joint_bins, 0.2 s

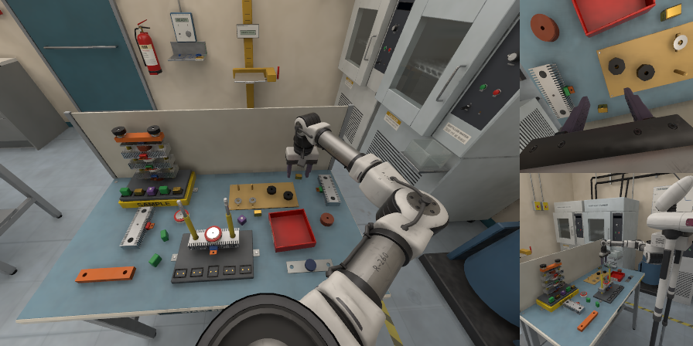R joints 52 89 -88 86 -91 91 -153, 813 -93 117, 2 0 -100, -11 99 0, 62. Torso joints 669. Base. Camera 252 7 645, 72 7 -69, 9 -100 0

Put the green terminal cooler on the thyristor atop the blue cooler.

128 128 128 128 128 128 128 144 128 134 99 128
